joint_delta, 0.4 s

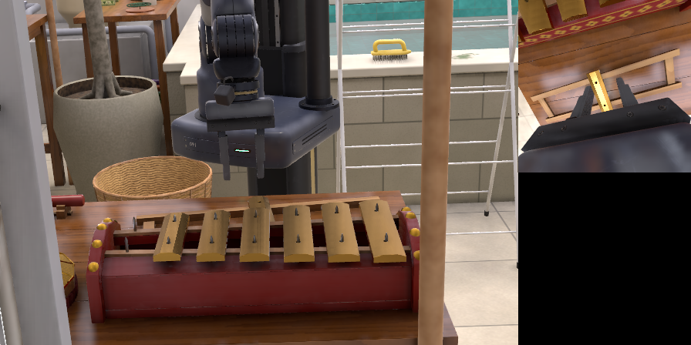R joints -32 34 100 0 37 1, 432 234 115, 14 9 -99, 52 -85 0, 45. Torso joints 472. Base. Camera 1581 895 585, -83 -45 -34, -47 88 -5

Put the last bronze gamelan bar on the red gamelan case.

R461520589497393526500
